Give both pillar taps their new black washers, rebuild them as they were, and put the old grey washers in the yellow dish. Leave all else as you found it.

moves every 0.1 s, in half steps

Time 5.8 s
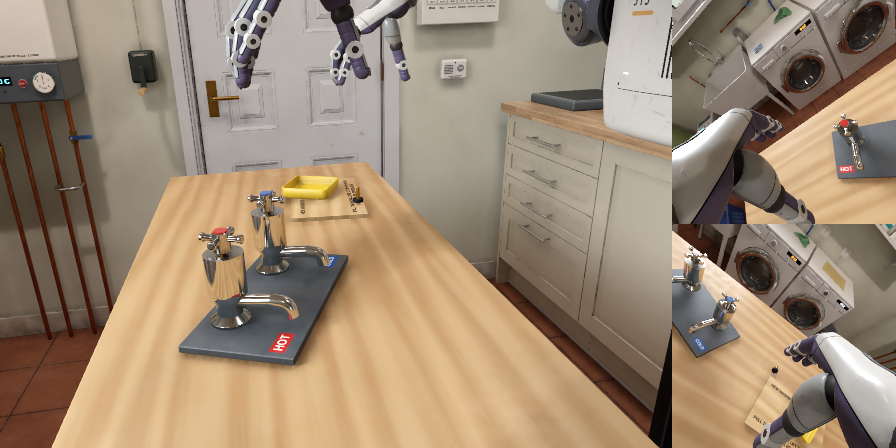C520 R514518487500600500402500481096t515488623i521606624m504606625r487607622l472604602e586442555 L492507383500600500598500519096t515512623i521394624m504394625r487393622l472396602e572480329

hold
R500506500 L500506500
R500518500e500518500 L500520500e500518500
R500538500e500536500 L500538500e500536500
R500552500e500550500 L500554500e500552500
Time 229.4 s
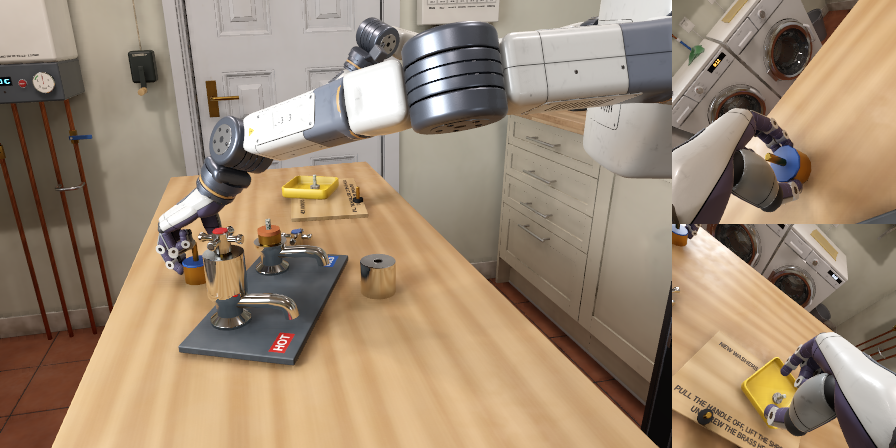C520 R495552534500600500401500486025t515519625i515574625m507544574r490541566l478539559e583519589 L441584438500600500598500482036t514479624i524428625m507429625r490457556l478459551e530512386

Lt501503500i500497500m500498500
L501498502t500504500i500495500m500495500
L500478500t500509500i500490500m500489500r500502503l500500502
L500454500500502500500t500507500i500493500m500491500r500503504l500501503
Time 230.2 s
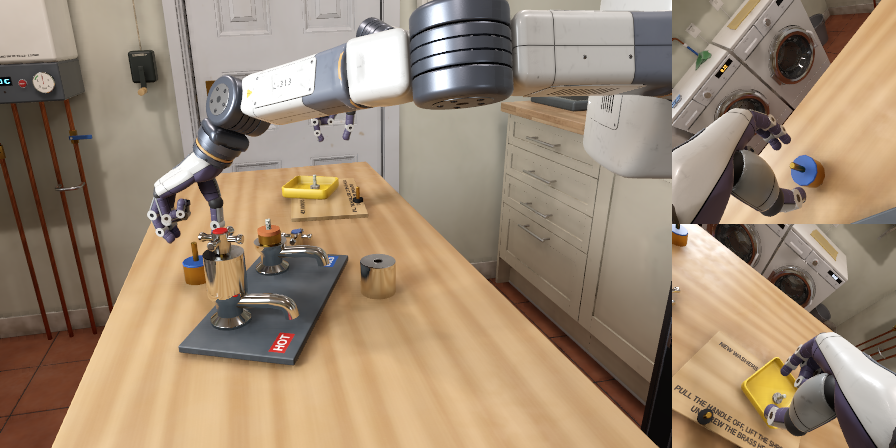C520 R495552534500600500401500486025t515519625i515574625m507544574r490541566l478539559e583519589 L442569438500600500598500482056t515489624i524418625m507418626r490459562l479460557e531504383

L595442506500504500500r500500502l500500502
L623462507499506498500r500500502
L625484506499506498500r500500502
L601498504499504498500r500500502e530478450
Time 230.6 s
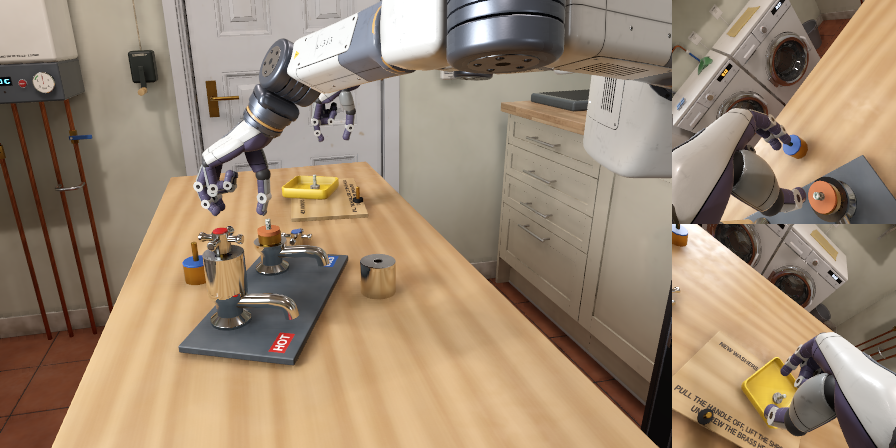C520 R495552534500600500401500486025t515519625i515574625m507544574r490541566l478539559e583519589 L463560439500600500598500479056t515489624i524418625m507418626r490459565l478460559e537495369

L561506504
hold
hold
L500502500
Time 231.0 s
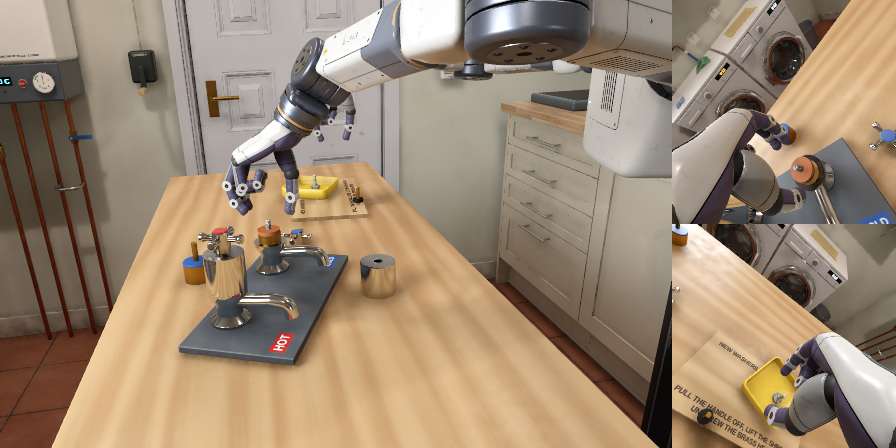C520 R495552534500600500401500486025t515519625i515574625m507544574r490541566l478539559e583519589 L471561439500600499598500478056t515489624i524418625m507418626r490459566l478460559e539494366

L500500500500502500500
hold
L500500500
L500504500t500495500i500505500m500505500
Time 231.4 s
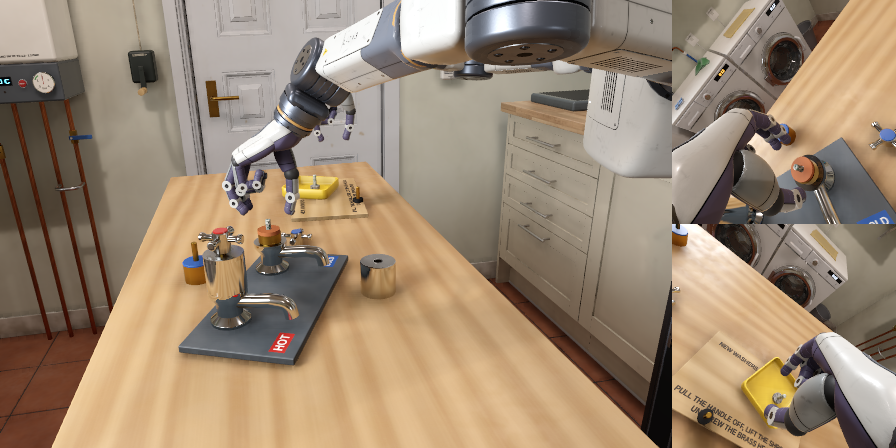C520 R495552534500600500401500486025t515519625i515574625m507544574r490541566l478539559e583519589 L471561439500600499597500477056t515489624i524418625m507418626r490459566l478460559e539494366

L498514501
L498528501t500495500i500505500m500506500
L500540500t500496500i500505500m500506500
L500542500t500496500i500505500m500506500
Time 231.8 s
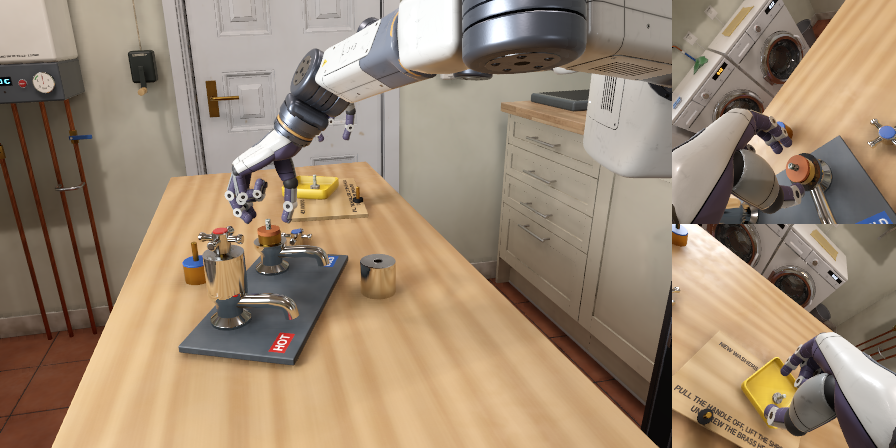C520 R495552534500600500401500486025t515519625i515574625m507544574r490541566l478539559e583519589 L471565440500600499597500478043t515483624i524425625m507425626r490459566l478460559e539496366

L500534500t500496500i500505500m500506500
L500522500t500496500i500505500m500506500
Lt500496500i500505500m500506500
Lt500496500i500505500m500506500
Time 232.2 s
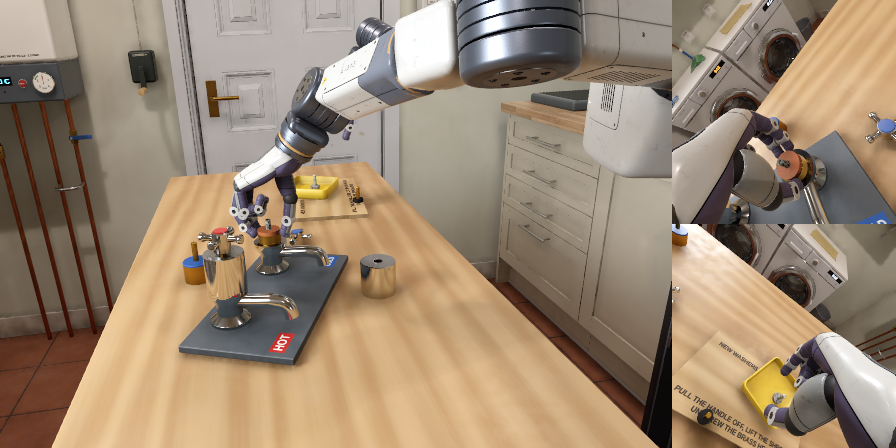C520 R495552534500600500401500486025t515519625i515574625m507544574r490541566l478539559e583519589 L470570439500600499597500477032t515479624i524431625m507432626r490459566l478460559e538498366

Lt500501500i500505500m500501499
Lt500498500i499501500m500502499
Lt500493499i499502499m500504498r500500499
Lt501488498i499503499m499506498r500500497l500500498
Lt501491498l501500497
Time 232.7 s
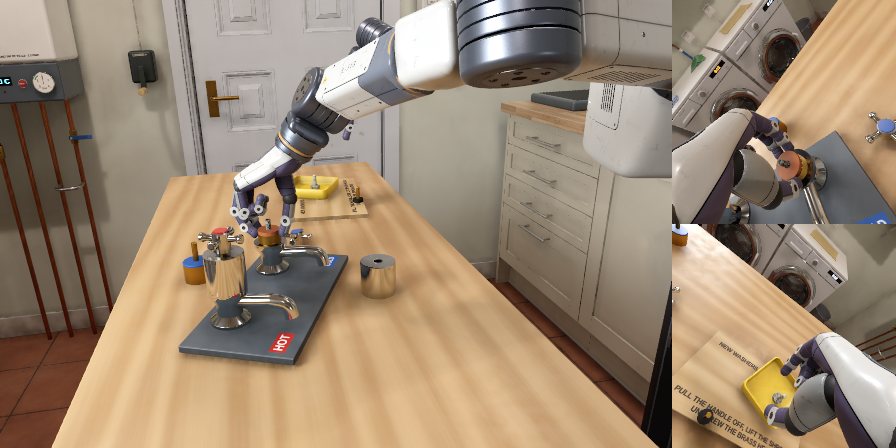C520 R495552534500600500401500486025t515519625i515574625m507544574r490541566l478539559e583519589 L471570439500600499597500477029t515477624i524433625m506433625r490459564l478460558e538498366

Lr500500497
R499500498t500504500i500496500 L500500500r500500497l501499498
R493502475500498500500t500505500i500495500 L500474500t500493499r500500497l500500498
R485506441500494500500t500505500i500495500 L499440498e510470493
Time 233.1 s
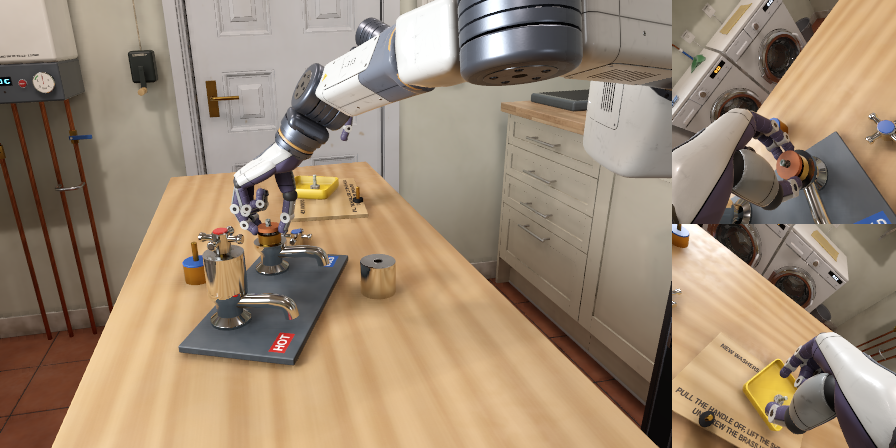C520 R494553531500600500401500485019t515523625i515571625m507544574r490541566l478539559e582519588 L471567440500600499597500477028t515476624i524433625m506434625r490459561l479460555e538498366

R476508403500490500500t500504499i500496499 L496424478503506500500i500504499r500500497l500500498e520464477
R469510380500488500500t500502500i500498500 L492430450502516499500
R466512365500488500500t500505499i501495499l501500500 L487444414500526500500m501504499r500499498l500499498
R465512361500488500500t500510498i501489498m500500497r500500497l501500498 L482448388500532500500
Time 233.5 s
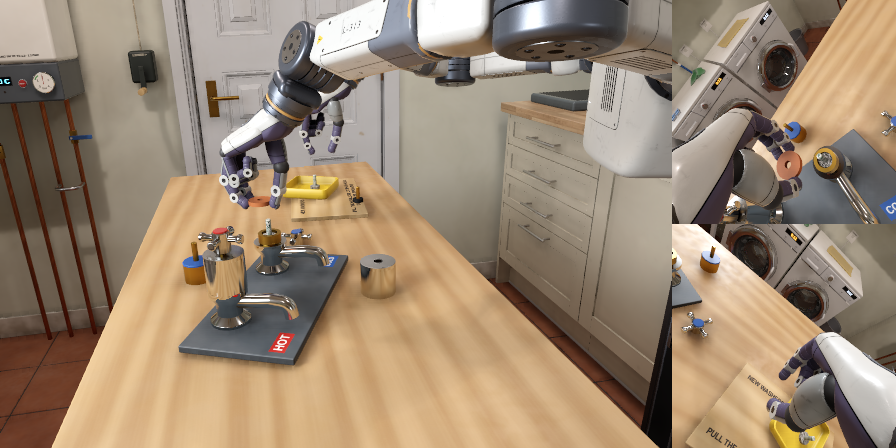C520 R488555509500600500402500478012t515528624i516566625m507544574r490541566l479539559e569521577 L469554429500600500594500466028t515477624i524434625m506434625r490459558l479459553e543493359

R465512361500486500500t500499500i500501500m500500501r500499500l501500500 L481452369500534500500
R466512363501486502500i499505501l500500501 L480454365500536500500t500492498i499503499r499499499l500499499
R466512363500486500500r500500502e437498397 L480460365500536500500t500491498i499504499e542516450
R464512364498488501500e445496394 L480464365500538500500t500490498m499505499r500499498l500499499e533514465
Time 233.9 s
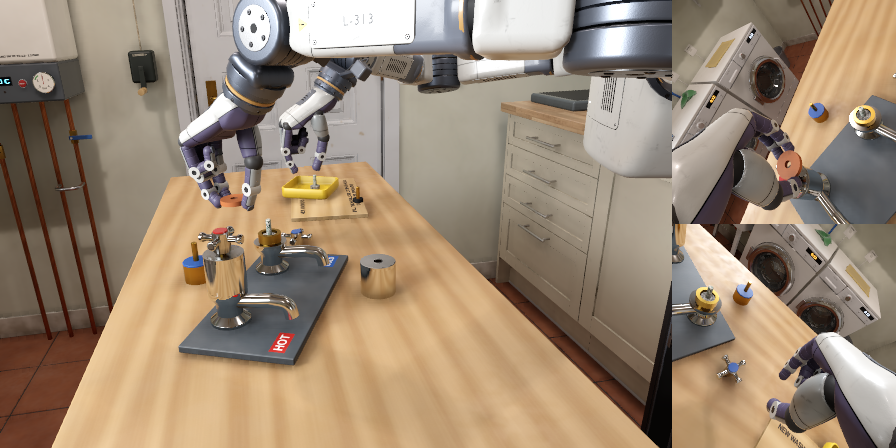C520 R482557482501600500405501469015t515526624i515568625m507544575r490540566l479539560e555523558 L465546403500600500584500446027t515476624i524433625m507434625r490458557l478458552e553496347

R464512364498488501500e451494386 L479466363500538500500t500490498i499505499m499505498r500499499e521514479
R464514364500486503500 L481470366500536500500r500499499e507518490
R466512365501486502500 L483476385500532500500m500505498e498510501
R467512367500486500500e475488371 L487484407498526501500
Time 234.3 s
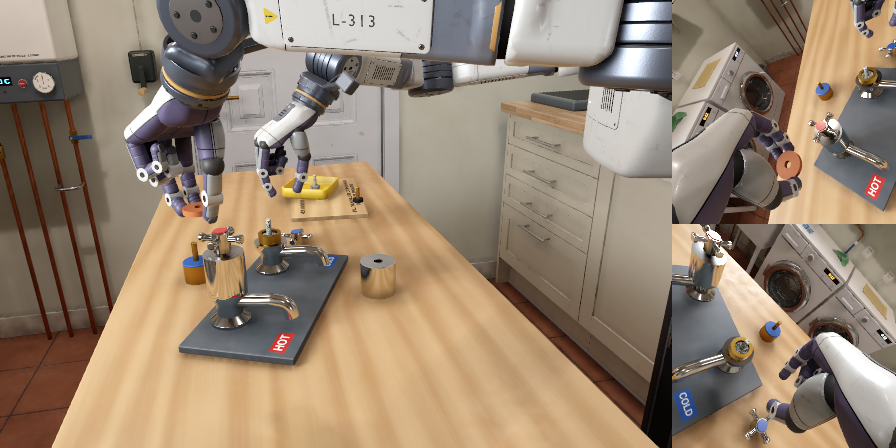C520 R475559456500600500408501461015t515525624i515568625m507544575r490540566l479539560e547521535 L462540379501600501570500428027t515476624i524434625m506435625r490457556l478458551e556499344

R472510383500490500500e484474384 L492492446498516501500
R477508407498492501500e490464404 L497496477
R485504444e496468442 L500500497
hold
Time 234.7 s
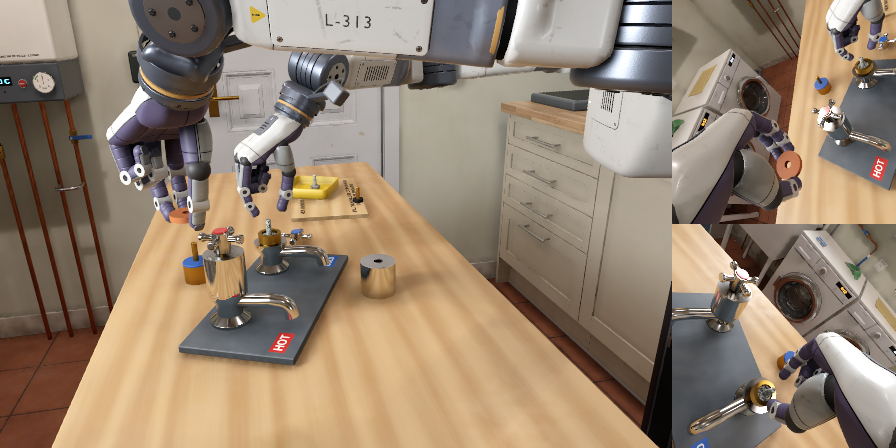C520 R471561439501600500410501456015t515525624i515568625m507544575r490540566l479539560e544516516 L461540374500600500566500425027t515476624i524434625m506435625r490457556l478458551e555499345

hold
hold
hold
R500506500500498500500t500503500i500497500
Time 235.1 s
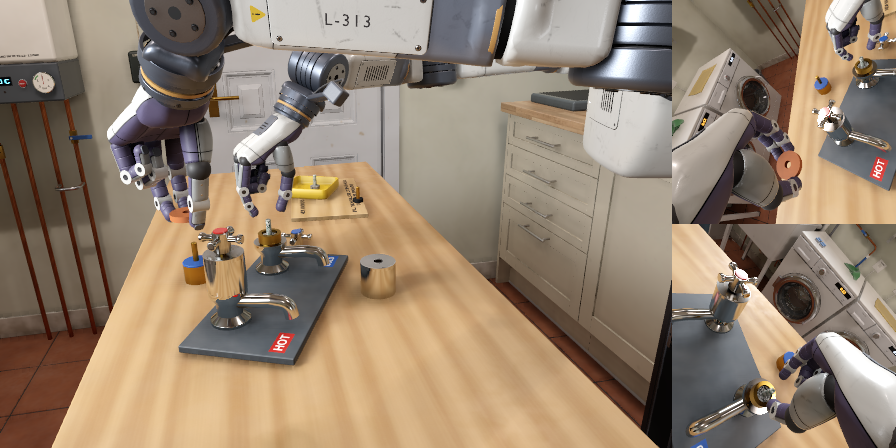C520 R471561440500600500410500456015t515525624i515568625m507544575r490540566l479539560e544515516 L461540374500600500566500425027t515476624i524434625m506435625r490457556l478458551e555499345

R499514498t500505500i500496500
R500524500i500496500
R500528500t499504500i500495500
R500524500t499503500i500495500
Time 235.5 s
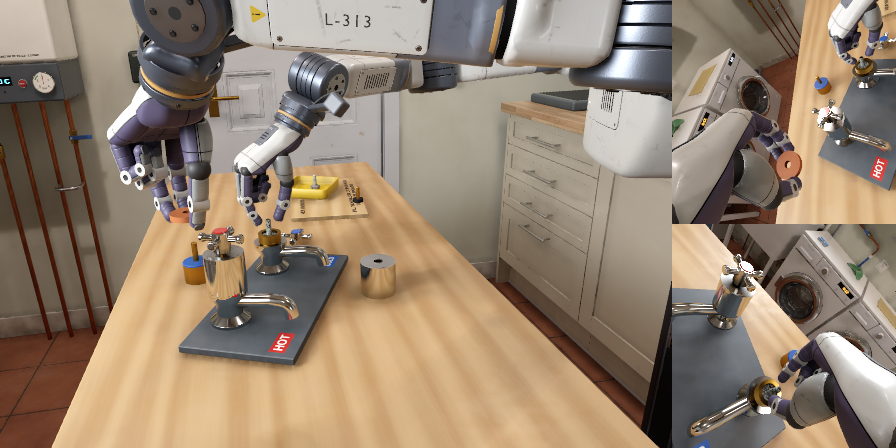C520 R471565440500600500410500455007t515531624i515563625m507544575r490540566l479539560e545517515 L461540374500600500566500425027t515476624i524434625m506435625r490457556l478458551e555499345

R500518500t500503500i501495500
Rt500503500i500495500
Rt500504500i500495500
Ri500495500
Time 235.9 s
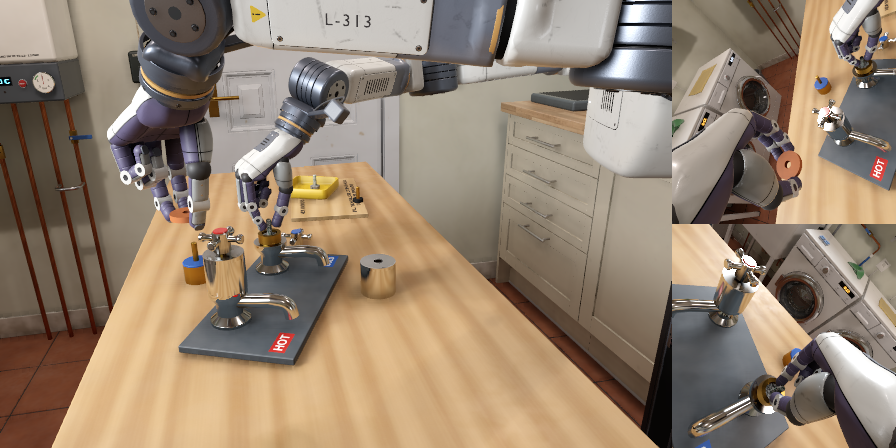C520 R471567440500600500410500456000t515535624i516557626m507544575r490540566l479539560e545519515 L461540374500600500566500425027t515476624i524434625m506435625r490457556l478458551e555499345

Rt500504500i501495500
Rt500501500i500498500
Rt501504499i501495498m500500499r500500499l500500499
Rt501508497i502490496m500500497r500500497l500500497
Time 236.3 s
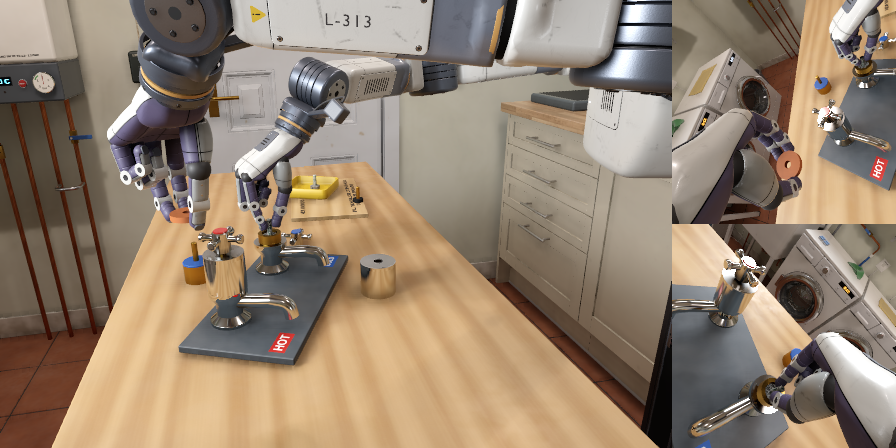C520 R471567440500600500410500456000t515536624i516555626m507544574r490540566l479539559e545519515 L461540374500600500566500425027t515476624i524434625m506435625r490457556l478458551e555499345

Rl501500497
Rt500509497m500500497r500500497
Rm500500497r500500497l501501498
Rt501509498m500500497l500500498
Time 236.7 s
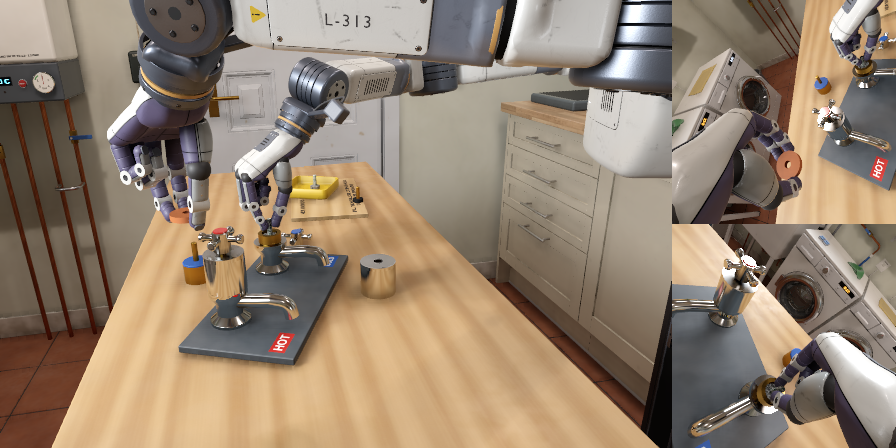C520 R471567440500600500410500456000t515536624i517554625m507544570r491540562l479540556e545519515 L461540374500600500566500425027t515476624i524434625m506435625r490457556l478458551e555499345

R500490500m500500497r500500497l500500498
R500472500m500500497r500500497l500500498
R502458519500504500500 Lt499490498m500504500
R505460549500510500500m500500497r499501497l500501498
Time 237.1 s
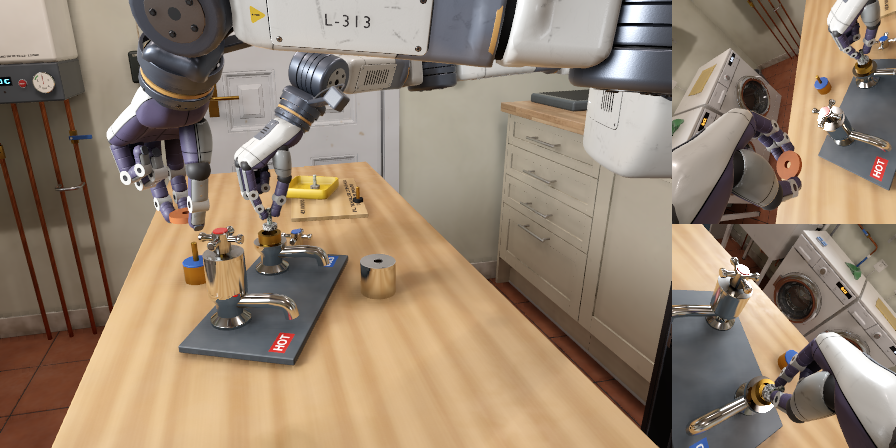C520 R471562441500600500410500457000t515536624i517554626m507544567r491540559l479540554e544517516 L461540374500600500566500425027t514476624i524434625m506434626r490457556l478458551e555499345

R508472590500516500500e501484584
R512484622500522500500t502509497m500500497l500501498e510486613
R514494640500524500500e518494619
R515502645500526500500m500501498r500501499l500501499e528500619 Lt502490498m500505498e500500500
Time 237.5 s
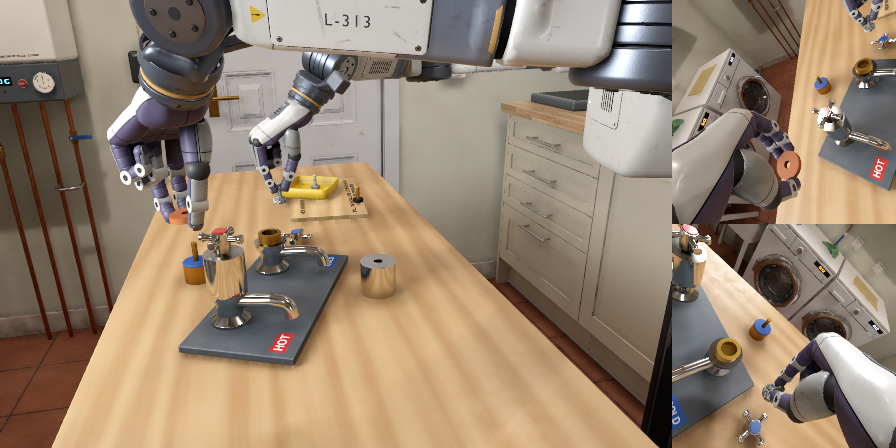C520 R473559465500600500405499470000t515536624i517555626m507544563r490541557l478541551e546514536 L461540374500600500566500425027t514476624i524434625m506434626r490457556l478458551e555499345

R515504645500526500500e536504613
R515508645502526499500e541506607
R515506645500526497500r500502499e547502602
R515514645500526497500e547500592
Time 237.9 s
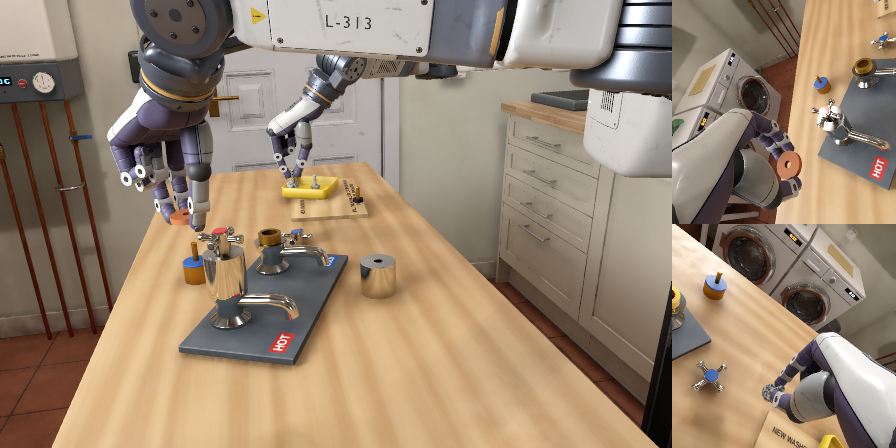C520 R476560493500600500401500488000t515536624i517555626m507545563r490543556l478542551e554515557 L461540374500600500566500425027t515476624i524434625m506434626r490457556l478458551e555499345

R513512643500526500500
R513516643500526500500
R513516643500526500500
R513520643502524499500e562506568
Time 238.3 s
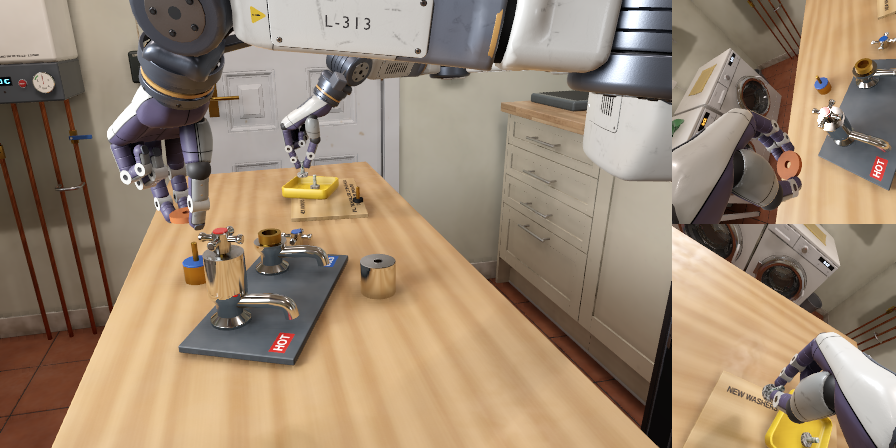C520 R479563520499600500400499505000t515536624i517555626m507545563r490543556l478542551e565517573 L461540374500600500566500425027t515476624i524434625m506434626r490457556l478458551e555500345

R515528632502524499500e555504556
R512536612502522499500e549506545
R509544578500516500500
R502548539
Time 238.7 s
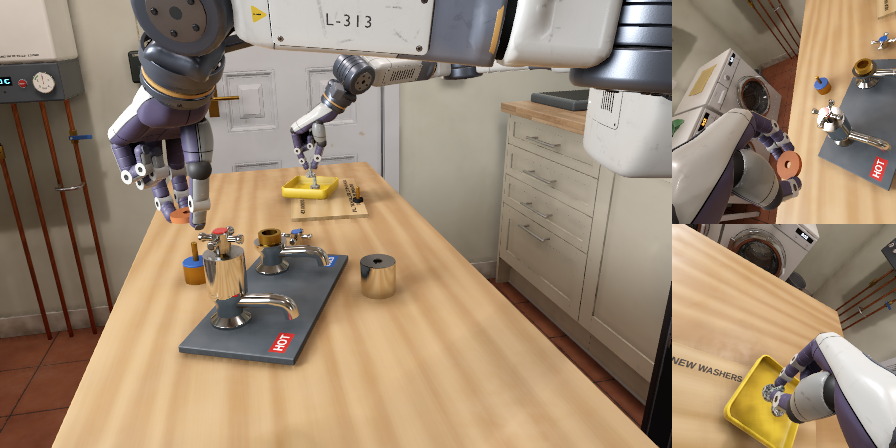C520 R481570540500600500402500517000t515536624i517555626m507545563r490543556l478542551e574518582 L461540374500600500566500425027t515476624i524434625m506434626r490457556l478458551e555499345

R500548510
R500540500
R500528500
R500514500
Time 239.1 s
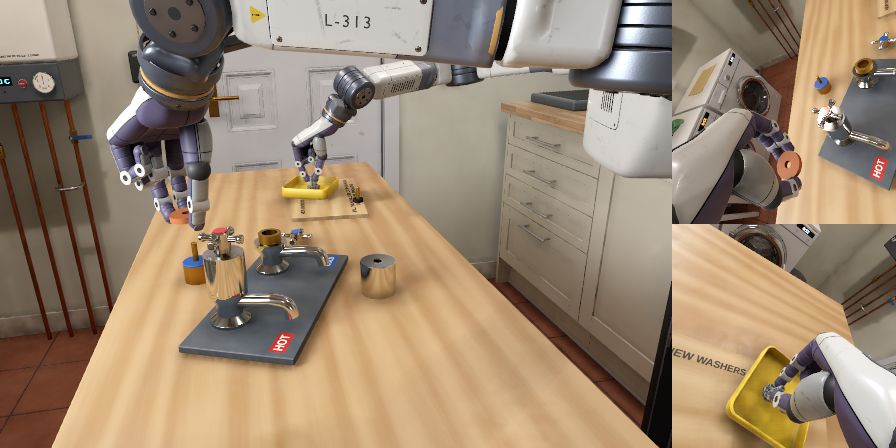C520 R481577541500600500402500518000t515536624i517555626m507545563r490543556l478542551e575522582 L461540374500600500566500425027t515476624i524434625m506434626r490457556l478458551e555499345

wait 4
R499498498
hold
hold
hold
R502502499
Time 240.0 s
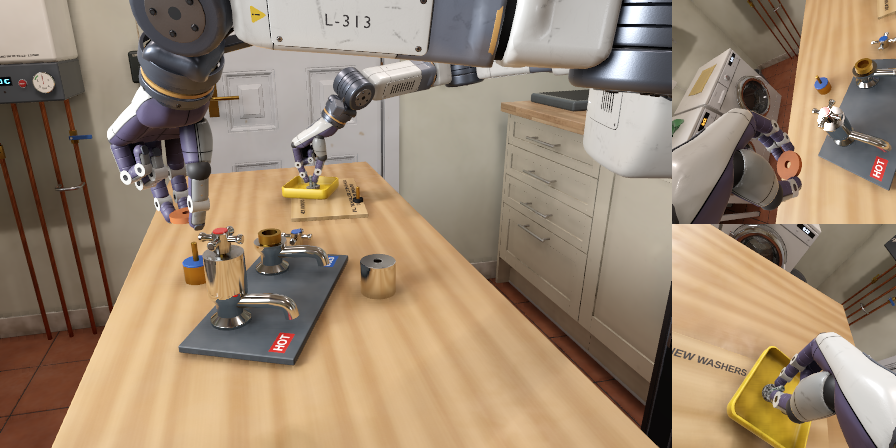C520 R481577540500600500402500518000t515536624i517555626m507545563r490543556l478542551e575522582 L461540374500600500566500425027t515476624i524434625m506434626r490457556l478458551e555499345

R502506499
R502512499
R500514500
R500512500
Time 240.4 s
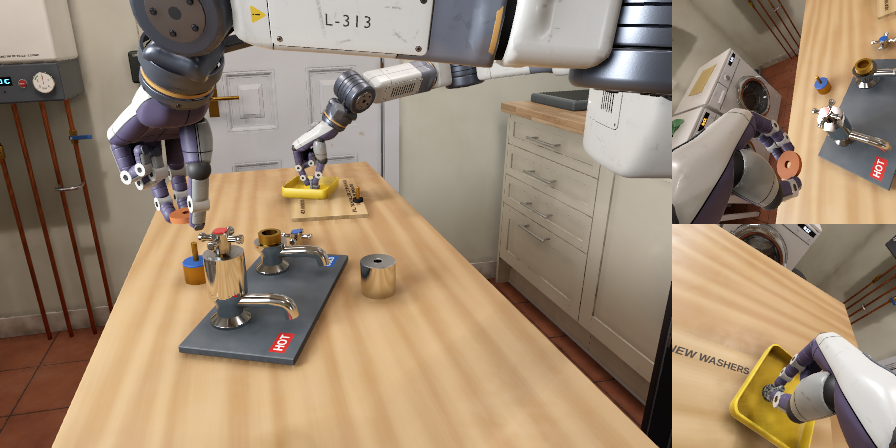C520 R481579540500600500402500518000t515537624i517554626m507545563r490543556l478542551e575523582 L461540374500600500566500425027t515476624i524434625m506434626r490457556l478458551e555499345

R500512500
R500500500
hold
hold
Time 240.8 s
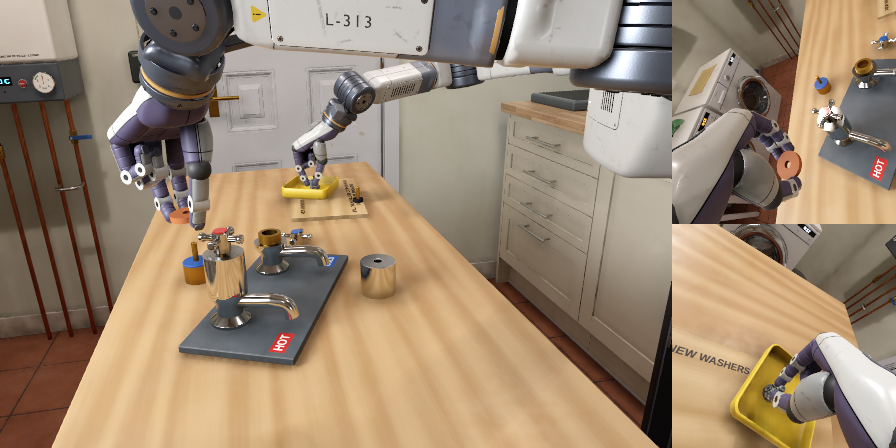C520 R481579540500600500402500518000t515536624i517554626m507545563r490543556l478542551e575523582 L461540374500600500566500425027t515476624i524434625m506434626r490457556l478458551e555499345

hold
hold
hold
Rt502507498i500493498
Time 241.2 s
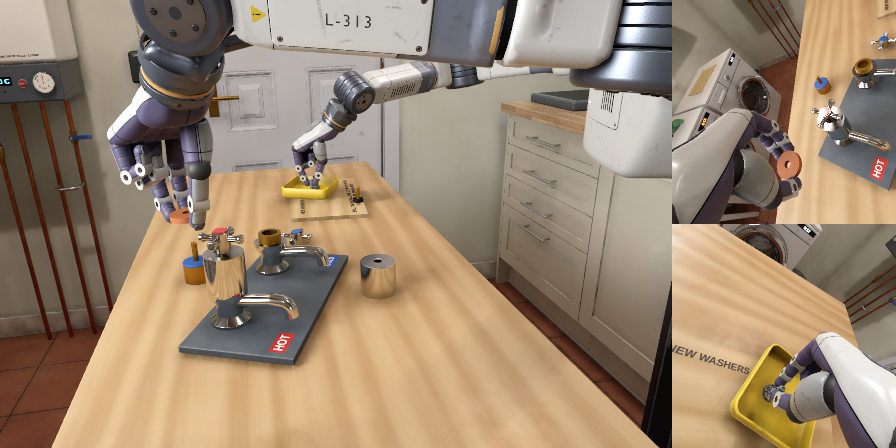C520 R481579540500600500402500518000t515536624i517554626m507545563r490543556l478542551e575523582 L461540374500600500566500425027t515476624i524434625m506434626r490457556l478458551e555499345

R500500500500498500500t501503499i500497499
Rt500499500i500501500
R500496500t500497500i501503500
R500478500t500496500i500504500
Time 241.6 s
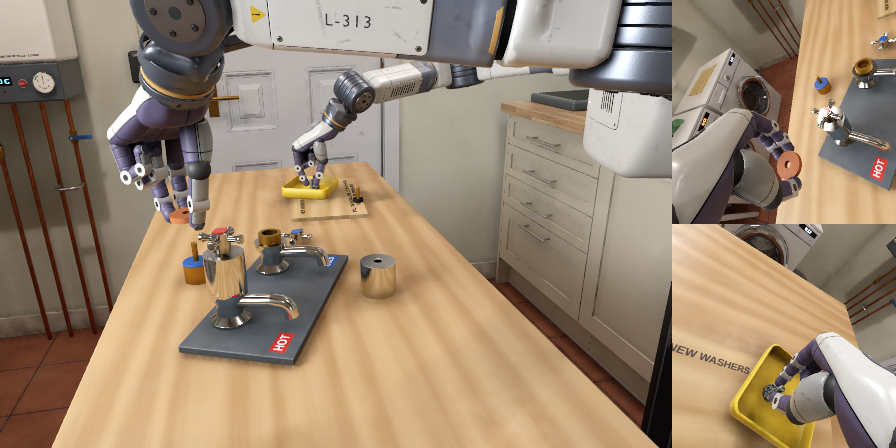C520 R481579540500600500401500517002t515534624i517557626m507545563r490543556l478542551e575523582 L461540374500600500566500425027t515476624i524434625m506434626r490457556l478458551e555499345

R504460499500502500500t500489500i499513500m500499504r500498504l501498502
R526454485500498500500t500492500i499511500l500499503
R556462468500492500500i499507500m500499508r500498507l500498506
R590484447502488499500m499499507l500500504
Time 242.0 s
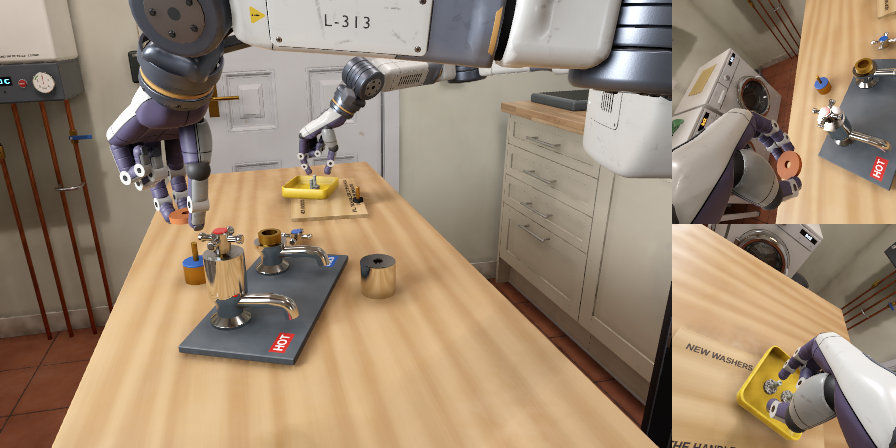C520 R488571536500600500401500514015t515526624i516568626m507543569r490541562l478540556e577520584 L461540374500600500566500425027t515476624i524434625m506434626r490457556l478458551e555499345

R612502432502486499500m499500506r500500504l500500502e535498526
R610516434499486498500m500500502r500500502l501500502e531500521
R588518448499488498500m500501502r500500502l500500502
R550514470
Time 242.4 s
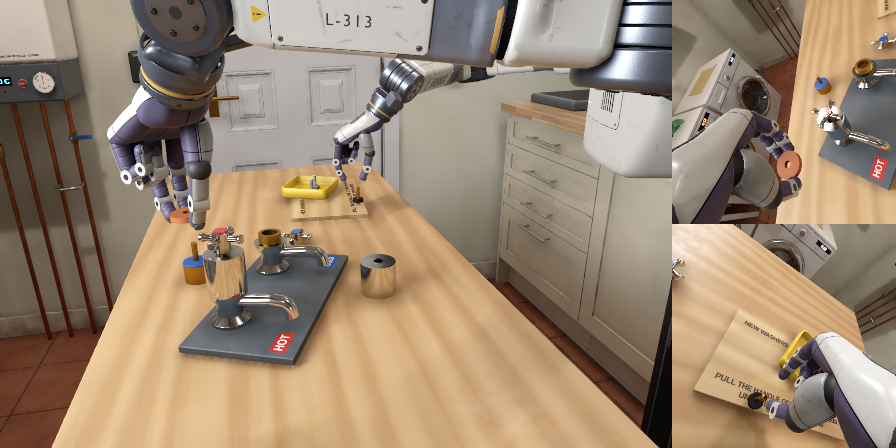C520 R507573525500600500400500506015t515525624i516568626m506543573r490541565l478540558e583520589 L461540374500600500566500425027t515476624i524434625m506434626r490457556l478458551e555499345

Rr500500501l500500501
R502502499
hold
Rl501499501
R498504501t500505500i500494500
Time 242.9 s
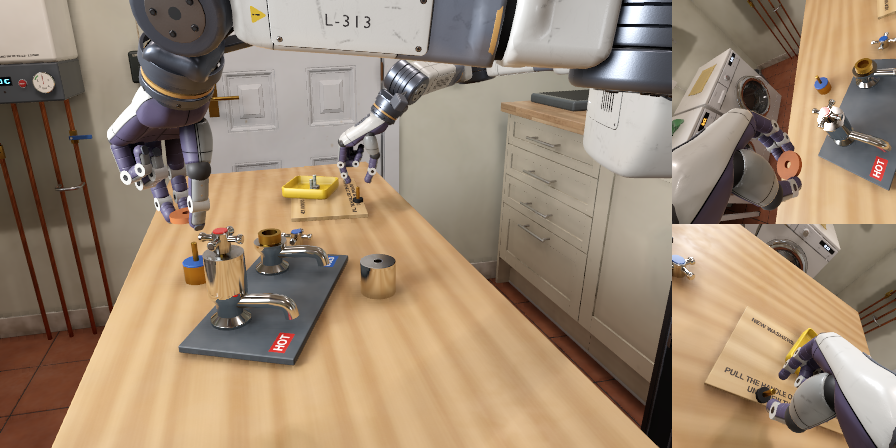C520 R508574524500600500400500506015t515525624i516568626m506544574r490541566l479539560e584521589 L461540374500600500566500425027t515476624i524434625m506434626r490457556l478458551e555499345

R495510504
R495520504500498500500i500493499
R497528502t499504500i500493500
R501528502 Lt500490498m500505497
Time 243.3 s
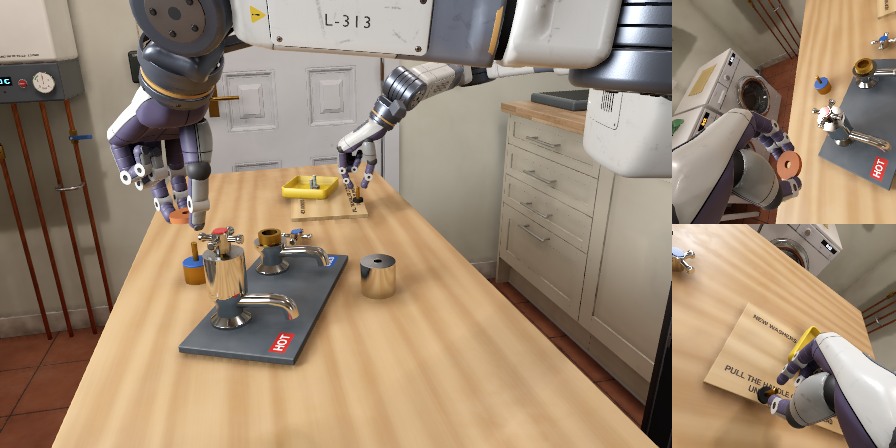C520 R507578524500600500400500505005t515531624i516559626m506544574r490541566l479539560e584522589 L461540374500600500566500425027t515476624i524434625m506434626r490457556l478458551e555499345

R500522500t500504500i501495500
R500512500t500504500i501493499
Rt500504500
Rt500501500i500497500
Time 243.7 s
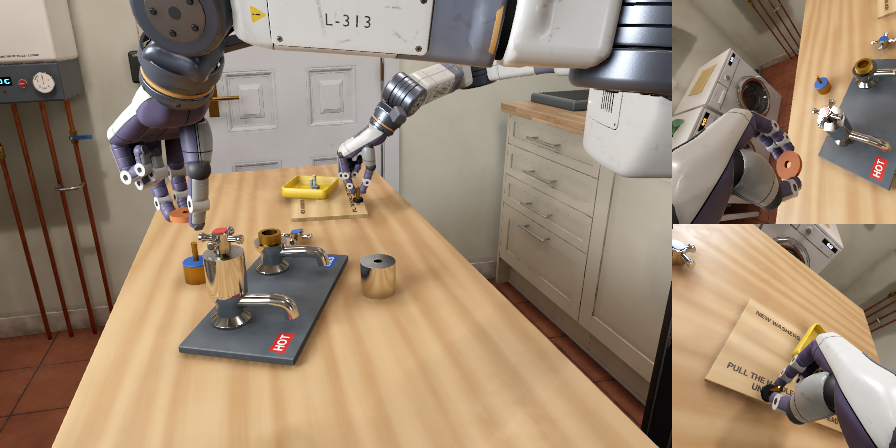C520 R507580524500600500400500505000t515534625i516554626m506544574r490541566l479539560e584524589 L461540374500600500566500425027t515476624i524434625m506434625r490457556l478458551e555499345

Rt501504498i501496498m500500499l500500499
Rt501509497i501491496m500500497r500500497l500500497
Rl501500497
Rm500500497r500500497
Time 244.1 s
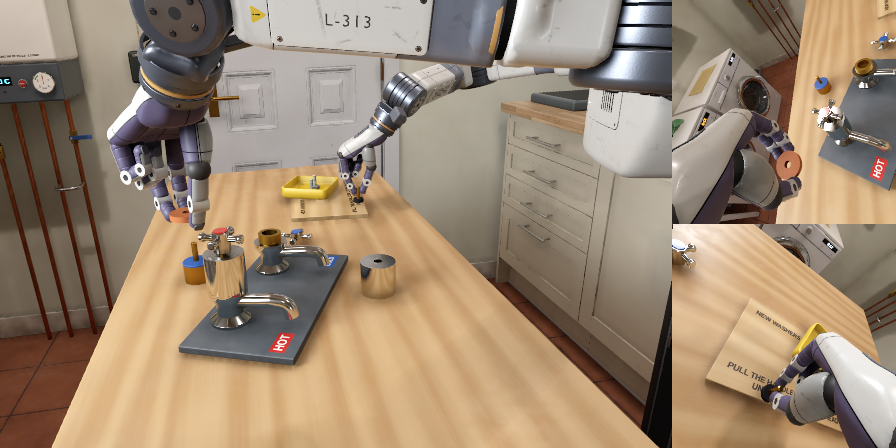C520 R507580524500600500400500505000t515535624i516553625m506544571r490540563l479539557e584524589 L461540374500600500566500425027t515476624i524434625m506434625r490457556l478458551e555499345

Rm500500497r500500497l501501497
Rm500500497
R500498500m500500497r500500497l500500498
R500488500m500500497r500500497l500500498
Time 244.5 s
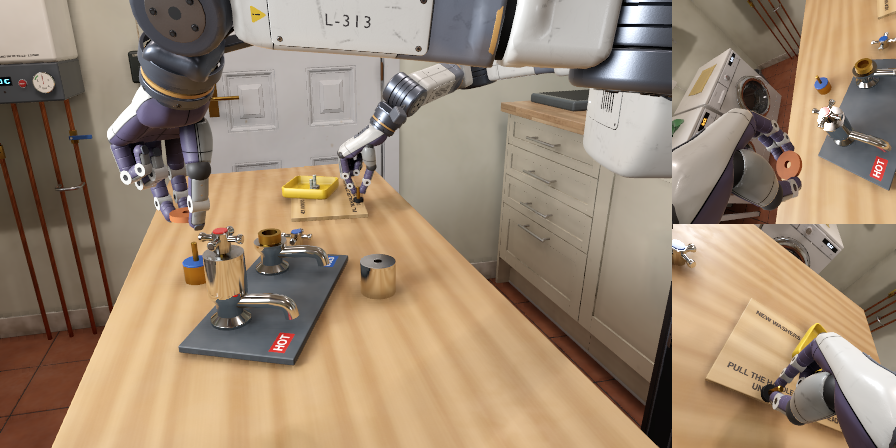C520 R507580524500600500400500505000t515535624i516553625m506544568r490540560l479540554e584524589 L461540374500600500566500425027t515476624i524434625m506434625r490457556l478458551e555499345

R498476497
R489464476500496500500m500500497r500501498l500501498
R478458449500490500500
R463456415500484500500e435484454
